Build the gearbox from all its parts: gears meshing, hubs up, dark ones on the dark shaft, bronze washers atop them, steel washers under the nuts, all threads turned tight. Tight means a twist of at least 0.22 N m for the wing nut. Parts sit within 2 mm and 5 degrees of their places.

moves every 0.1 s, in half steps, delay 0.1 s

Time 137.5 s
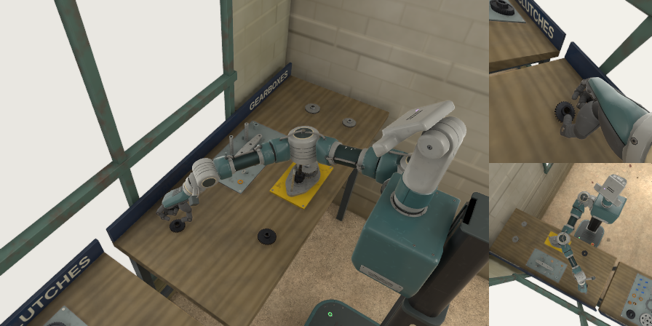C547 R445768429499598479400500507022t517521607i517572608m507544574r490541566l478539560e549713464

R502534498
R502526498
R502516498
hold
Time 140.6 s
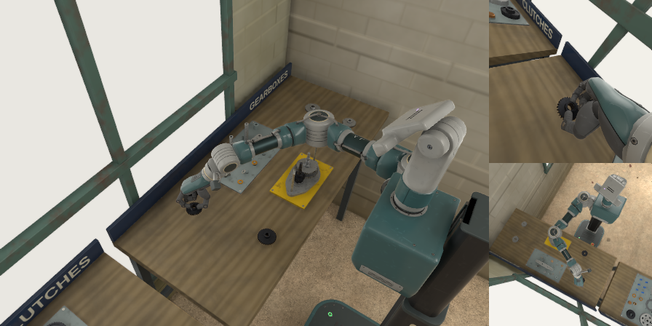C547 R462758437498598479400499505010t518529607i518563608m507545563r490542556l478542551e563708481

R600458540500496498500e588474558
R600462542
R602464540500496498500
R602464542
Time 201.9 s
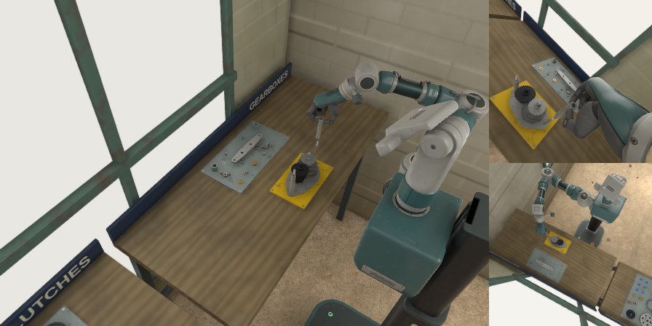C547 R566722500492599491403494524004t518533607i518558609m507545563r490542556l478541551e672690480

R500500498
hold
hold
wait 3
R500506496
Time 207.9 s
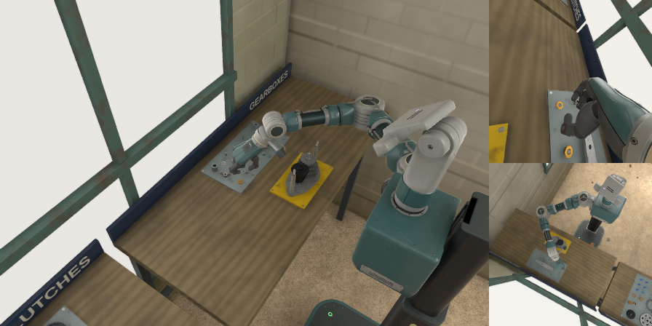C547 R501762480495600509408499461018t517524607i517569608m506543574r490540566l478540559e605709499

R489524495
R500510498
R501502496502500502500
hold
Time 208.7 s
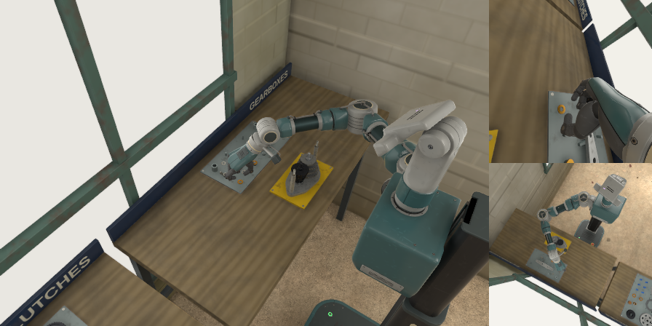C547 R496768478495599511410500456018t517524607i517569608m506543574r490540566l478540559e600712498

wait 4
R501508496
R501518496e496502499
R502530498
R500530498
R502528498
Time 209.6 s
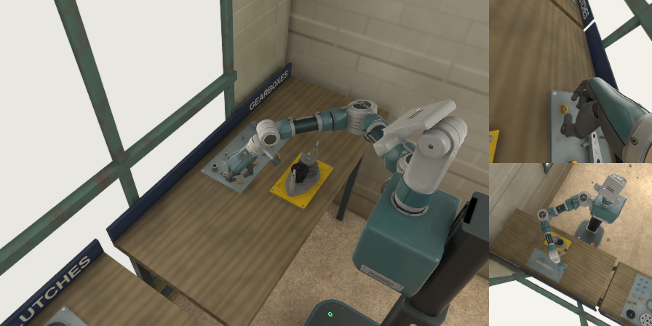C547 R496771478495599511410500456018t517524607i517569608m506543574r490540566l478540559e600712497

R500518498500500500500
hold
hold
Ri500501501
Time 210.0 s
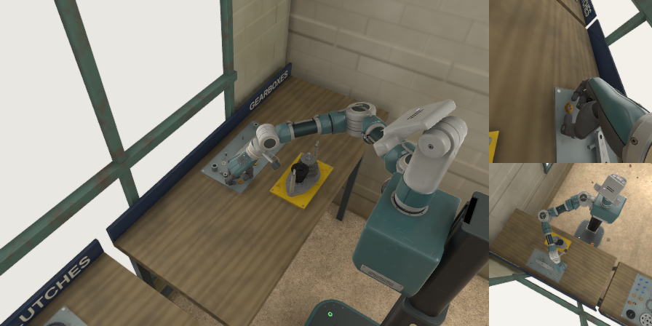C547 R496775478494599510410500456017t517524607i517569607m506543574r490540566l478540559e600714497

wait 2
Rt501505500i500496501
hold
Ri501495500
Rt500503500i500495500
Ri500495500
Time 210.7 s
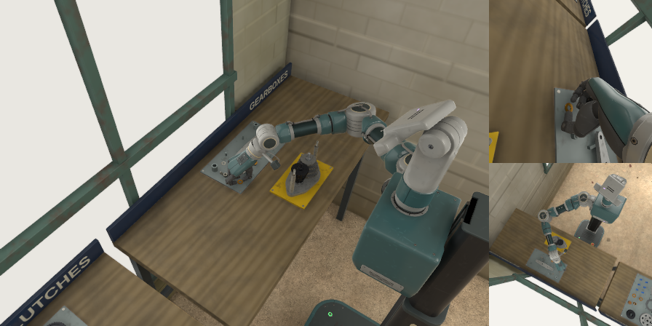C547 R496775478494599510410500456011t517528607i518565608m506543574r490540566l478540559e600714497

Rt500502500i500495501
R502502498t500502500i500496501
Rt500500499i500499499
Rt501503498i501497498m500500498r500500497l501500498
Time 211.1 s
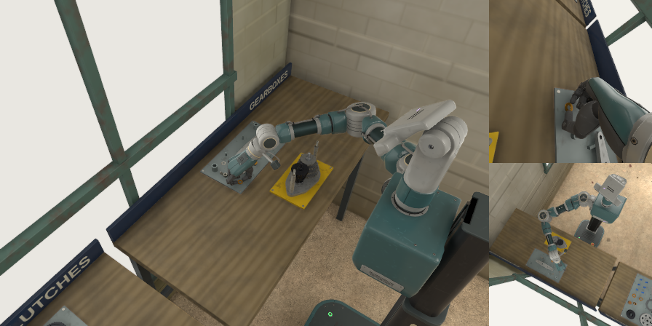C547 R496775478494599510410500456007t517530607i518561608m506543574r490540566l478540559e600714497

Rm500500497
Rt501504499i501496499m500500497r500500497l501500497
Rm500500497r500500497
Rm500500497l500500498
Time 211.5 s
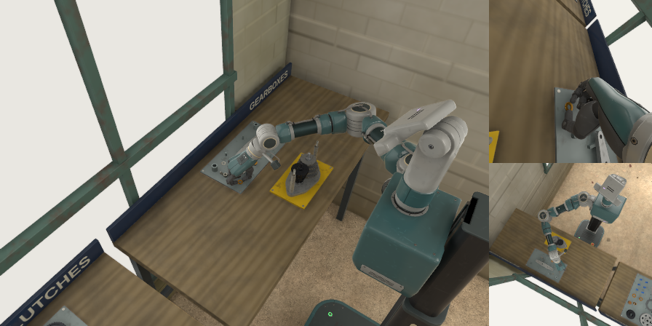C547 R496775478495599510410500456007t518531606i518562608m506543571r490540563l479540557e600714497

Rm500500497r500500497l500500498
hold
R502502498i500495498m500500497r500501498l500501498
R502494498
R502484498
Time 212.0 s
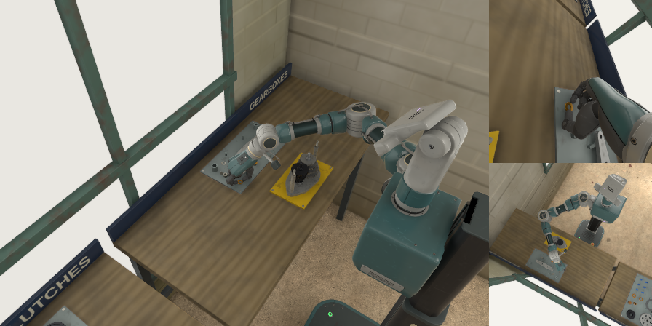C547 R496775478495599510410500456007t518531607i518562608m506543568r490540560l479540554e600714497

R502472498t500503498m500501499r500501499l500501499
R507460495500504500500
R530448494500512500500
R556436495500518500500
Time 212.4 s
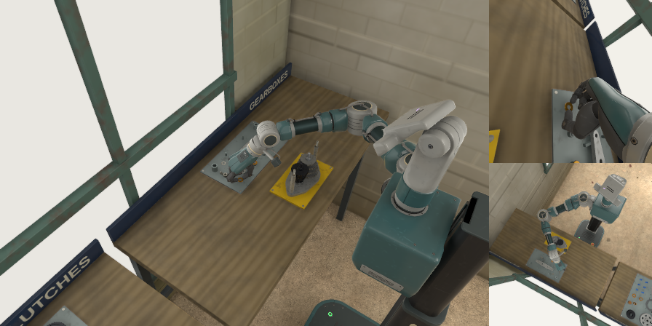C547 R497771478495599510410500457007t518530607i518562608m506544565r490542558l478541553e601712498

R578432494500524500500
R586432493500526500500
R590438493500526500500
R592442493500526498500e587464501
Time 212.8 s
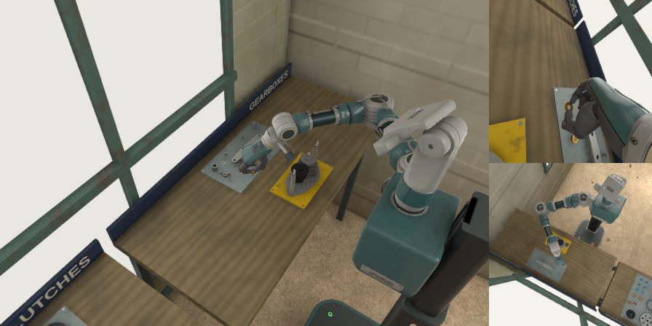C547 R511758477496599511404500471007t518531607i518562608m506544565r490542558l478541553e615706500

R594444492500526498500e592464497
R596446492500524498500e589468489
R598450492500524500500e597470482
R596454492500524500500e592474475
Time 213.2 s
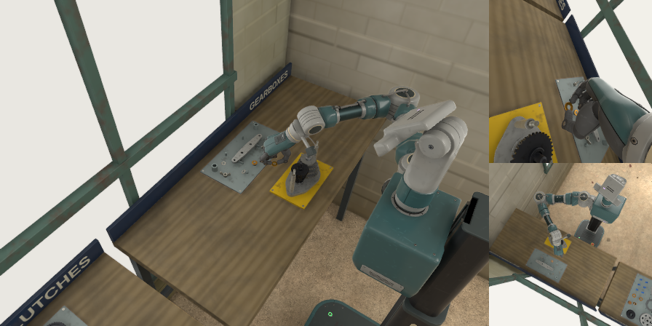C547 R529747477498599512401500488007t518531607i518562608m506544565r490542558l478541553e633700499

R586466493500522498500
R572478493500518498500
R546498494500512498500
R524508495500506498500
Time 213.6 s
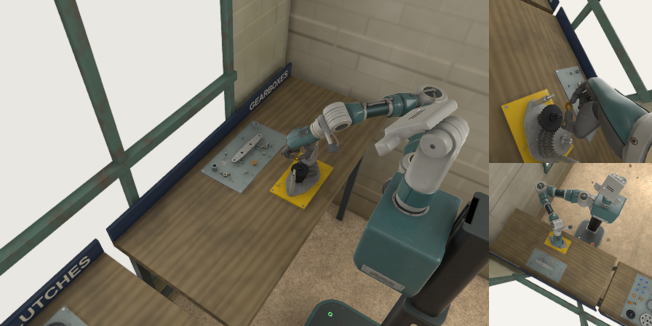C547 R547740476500599512400500503007t518531607i518562608m506544565r490542558l478541553e650695494

R508510497500502498500
R502504498
hold
hold
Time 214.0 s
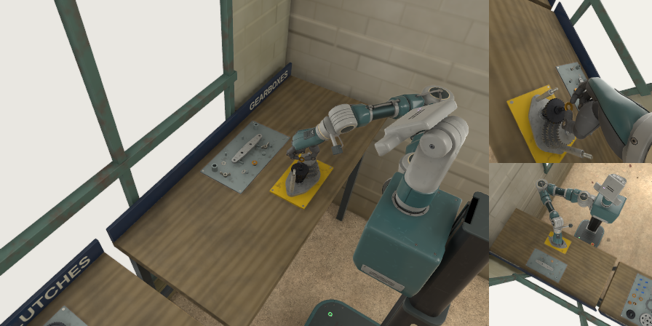C547 R550741475501599512400500506007t518531607i518562608m506544565r490542558l478541553e653695493

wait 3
R502508498
R502518500
R502520500
R500516500
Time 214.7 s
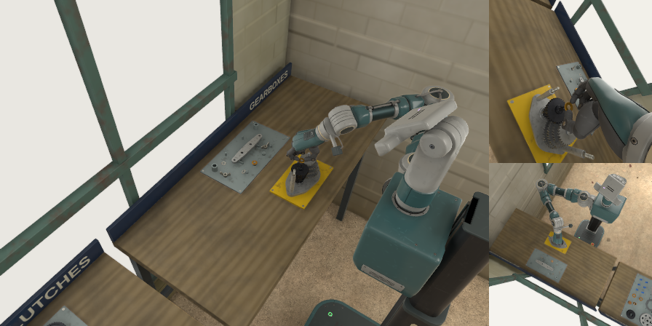C547 R550742475501599512400500506007t518531607i518562608m506544565r490542558l478541553e653695493

R500512496
R500510496
R501506496
Rt499503498i501495498r499501499
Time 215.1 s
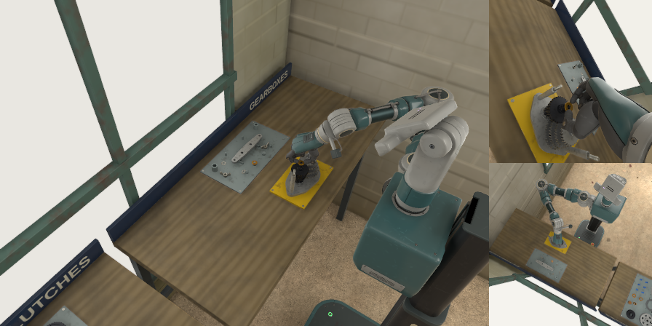C547 R550746476501599511400500506007t518531607i518562608m506544565r490542558l478541553e653696493

hold
hold
R500508498
R500518498
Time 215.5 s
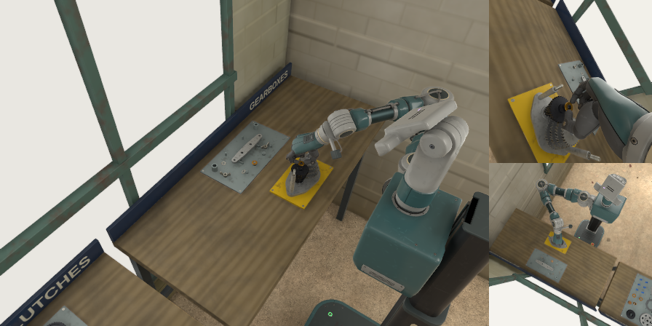C547 R550746476501599512400500506007t517531607i518562608m506544565r489543557l478542552e653696493

R500522498
R500518498
R502510498
hold
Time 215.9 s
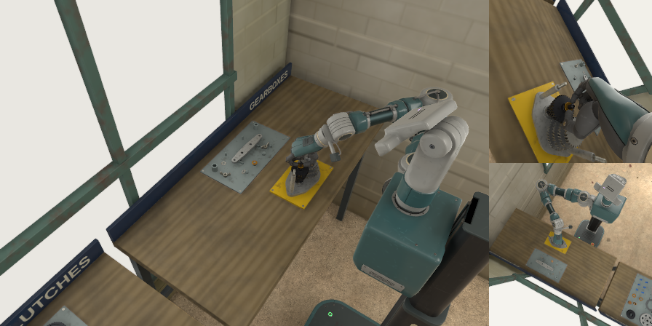C547 R550750476501599511400500506007t517531607i518562608m506544565r489543557l478542552e653696493

hold
R500500496
hold
Rt500501499i501497499
Rt501500500i500499500
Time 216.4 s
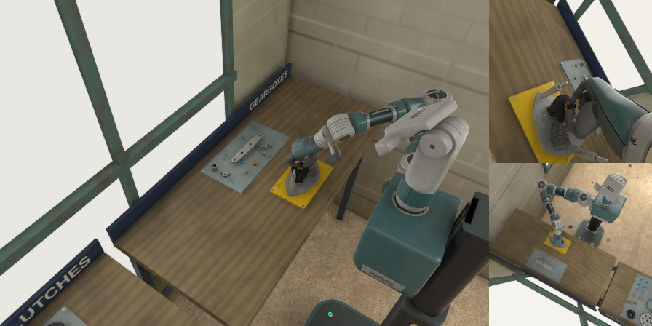C547 R550750476501599512400500506007t517531607i518562608m506544565r489543557l478542552e653696493

Rt500499500i500501500
Rt500498500i500502500
Rt500497500i500503500
Rt499494500i499506500m500500503r500500502l500500502
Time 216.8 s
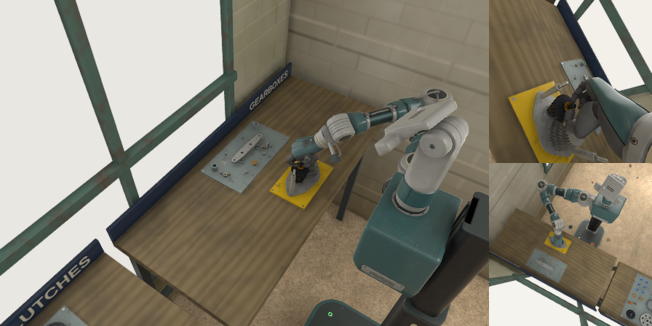C547 R550750476501599511400500506008t518530607i518562608m506544565r489543557l478542552e653696493

Ri499506500m500499506l500500503
Rm500500506r501497504l501498505
Rm500500505r500499503l500499503
Rm500500504
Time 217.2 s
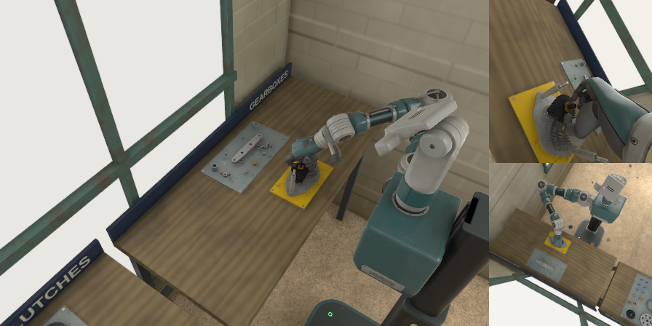C547 R550751476501599511400500506017t517524607i517569608m506543570r490542560l478541555e653696493

R500492498r500500502l500500502
R500478498r500500502
R496462500500502500500r500500502
R489452505498504500500r500500502
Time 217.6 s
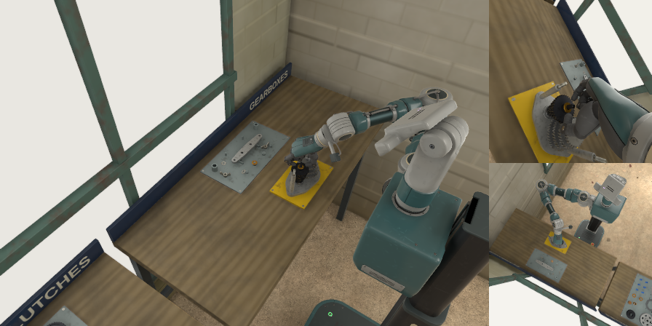C547 R550749476501599511400500506018t517524607i517569608m506543574r490541563l478540558e653696493

R468460518496504500500r500500502l501499501
R444480533496506500500
R423504546496508500500r500499501
R416524551494510501500e428514523
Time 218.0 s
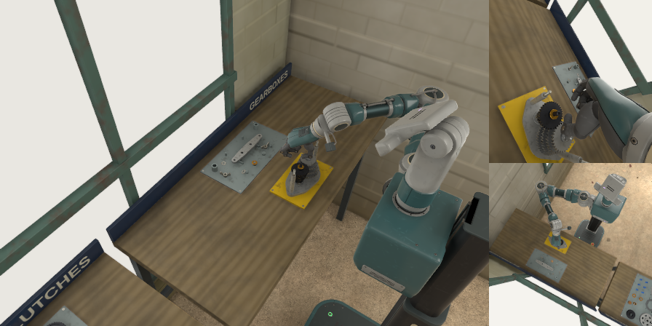C547 R544742479501600509400500509018t517524607i517569608m506543574r490541565l479539560e647696495

R416538551494510503500e432512519
R417544549494510503500e433518514
R419550548494510503500
R421556548494510503500
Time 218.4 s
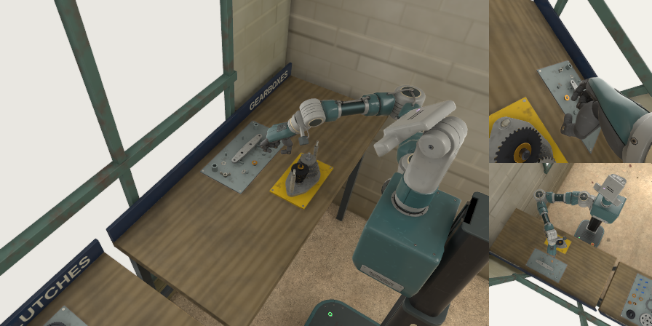C547 R527748490501600505401500516018t517524607i517569608m506543574r490540566l479539560e632700499

R431560543496510502500
R444558533496508502500
R463550523498506502500
R481538510498504500500
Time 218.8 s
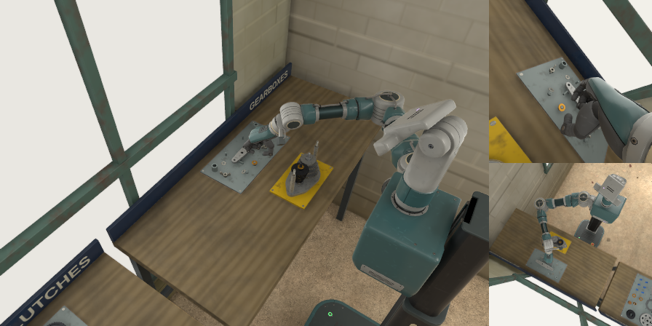C547 R513760499501600500402501522018t517524607i517570608m506543574r490540566l479539560e619705500

R494522503
hold
R502502498
hold
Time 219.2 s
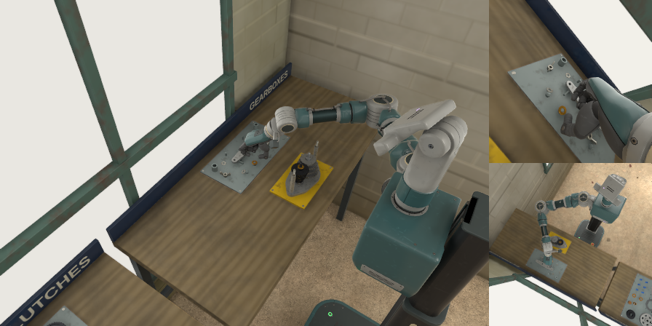C547 R510765501501600499403501524018t517524607i517569608m506543574r490540566l479539560e616708500

hold
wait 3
R500506496
R500516496
R500528496
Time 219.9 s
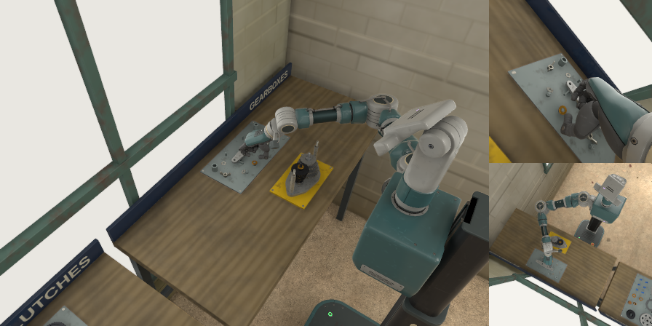C547 R510766500500600499403501524018t517524607i517570608m506543574r490540566l479539560e616708500

R502532498
R502528498
R502518498
R500508498
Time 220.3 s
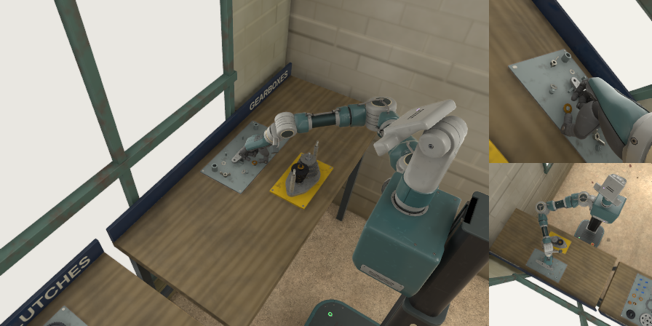C547 R510771500501600499403501524018t517524607i517570608m506543574r490540566l479539560e616710499

hold
hold
hold
Rt501505500i500495500
hold
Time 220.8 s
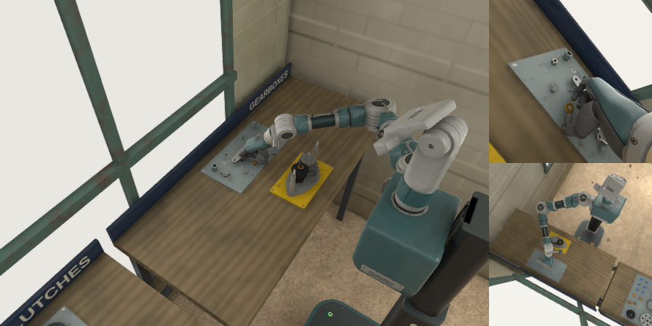C547 R510773500500600499403501524018t517524607i517569608m506543574r490540566l479539560e616711499

Ri501495500
Rt500502500i501495500
Rt500502500i501495500
Ri500495500
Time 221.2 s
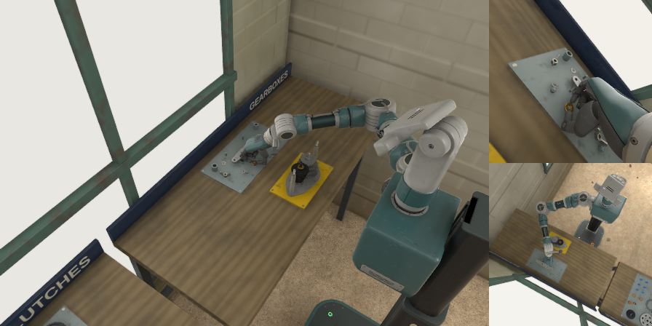C547 R510773500500600499403501524009t517529607i518563608m506543574r490540566l479539560e616711499

Rt500503500
Rt500501499i500498499
Rt501503497i501496497m500500497r500500497l500500497
Rl501500497
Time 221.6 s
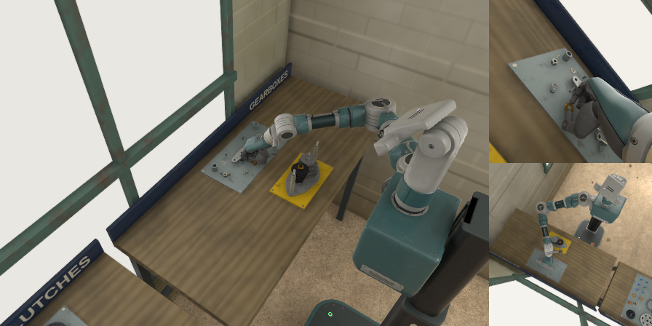C547 R510773500500600499403501524008t517529607i518561608m506543574r490540566l479539560e616711499

Rt500505498i501494498m500500497r500500497
Rm500500497r500500497l501501497
Rm500500497
Rm500500497r500500497l500500498
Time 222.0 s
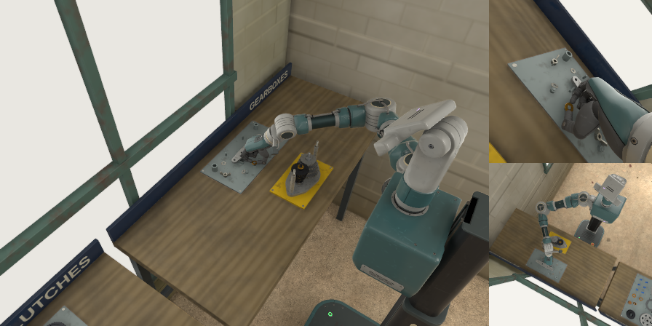C547 R510773500500600499403501524007t518530607i518561609m506543570r490540561l479540556e616711499

Rm500500497r500501498l500500498
R501498496
R501490496m500501498r500501498l500501498
R502480498
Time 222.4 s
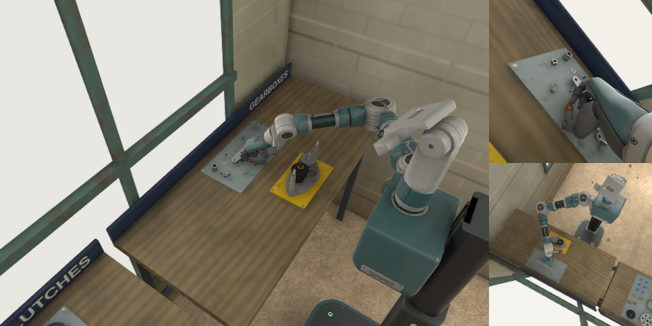C547 R510773500500600499403501524007t518530607i518561609m506543566r490540559l479540554e616711499

R504466498e506484503
R511456495i501494497m500500499r500502499e515478504
R537442487e537472503
R564432480e569468502
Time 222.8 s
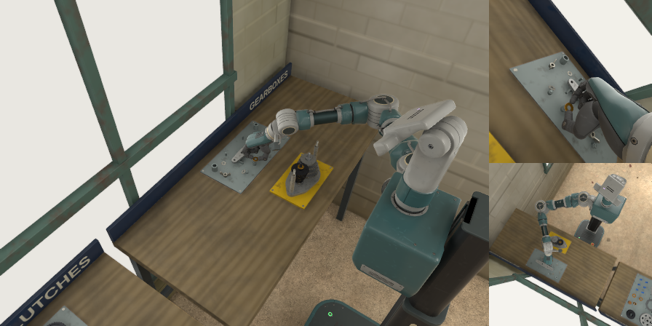C547 R512766500500600499403501524008t518530607i518561609m506544565r490542557l478541552e617708500

R585428473e588464497
R593432472
R595436472500500500500
R597438470
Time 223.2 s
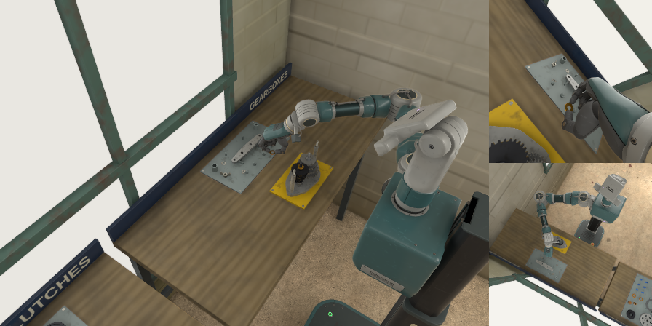C547 R529752495500600500403500524008t518530607i518561609m506544565r490543557l478541552e633701499

R601444469
R601448469
R593460472
R580472476
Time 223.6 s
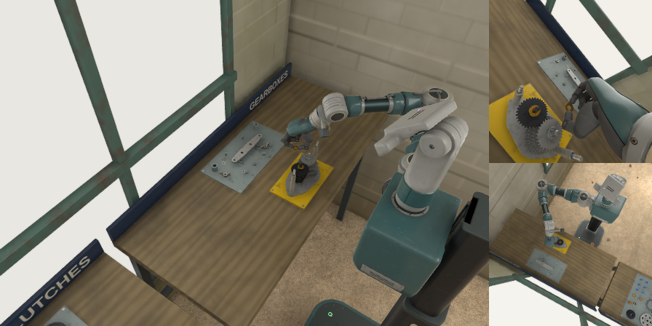C547 R549742490500600500403500524008t518530607i518561609m506544565r490543557l478541552e652696493

R552494483
R527508489
R509512493
hold
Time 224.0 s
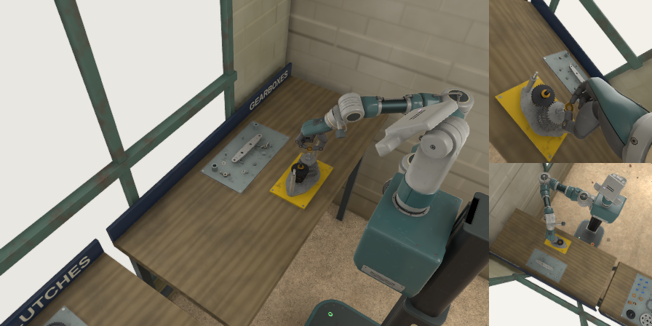C547 R558741487500600500403500524008t518530607i518561609m506544565r490543557l478541552e664692487

R500500498
hold
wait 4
R500508498
R500518498
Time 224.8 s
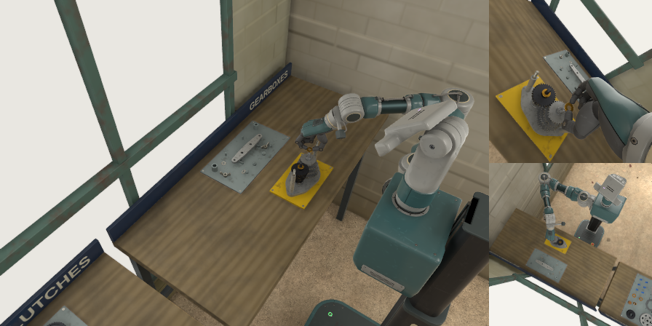C547 R558741487500600499403500524008t518530607i518561609m506544565r490543557l478541552e664692486

R502520498
R502516498
R500512496
R500510496
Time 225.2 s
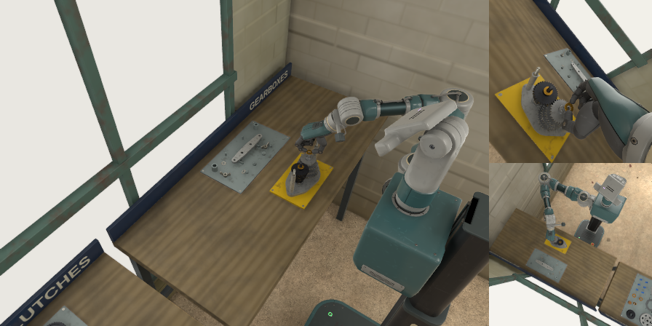C547 R558745487500600499403500524008t518530607i518561609m506544565r490543557l478541552e664692486

R500506496
hold
hold
hold
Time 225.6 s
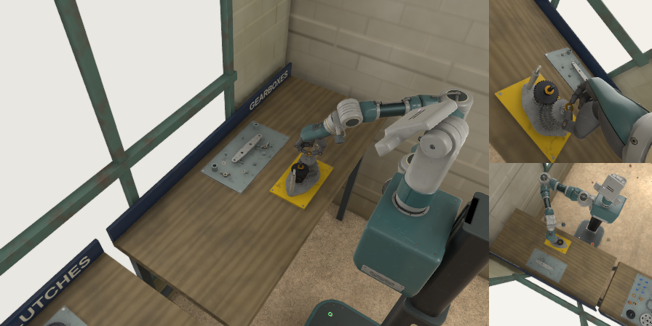C547 R558746487500600499403500524008t518530607i518561609m506544565r490543557l478541552e664693486

R500508498
R500516498
R500522498
R500518496
R500510496
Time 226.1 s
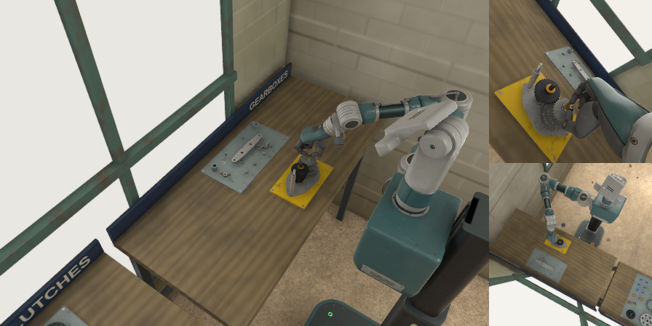C547 R558749487500600499403500524008t518530607i518561609m506544565r490543557l478541552e664693487

hold
hold
Rt499503498i501495497
Rt500501499i501498499
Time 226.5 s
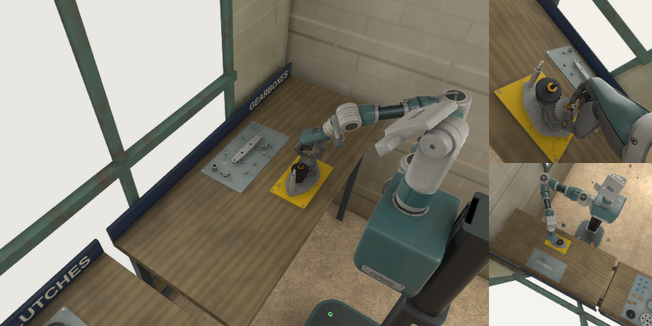C547 R558750487500600499403500524008t518530607i518561609m506544565r490543557l478541552e664693487

Rt500499500i500501500
Rt500498500
Rt500497500i499503500
R502500498t500497500i499505500m500500501r500500501l500500501
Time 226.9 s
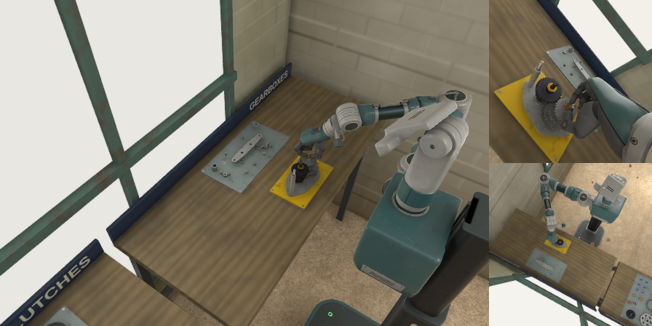C547 R558750487500600499403500524008t517530607i518561609m506544565r490543557l478541552e664693487

R502500498t500496499i499507499m500499505r500500503l500500503
Rt500498499m500500506r500500504l500499503
Rm500500506r499500504
Rm500500505r500497504l500500502
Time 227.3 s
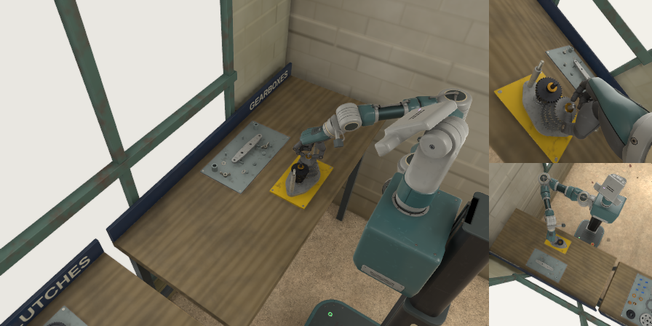C547 R558750487500600499403500524016t517525607i517568608m506543569r490542560l478540555e664693487

Rr500498504l500500502
Ri500499500r500498503
Rm500500501r500500502l500500502
hold
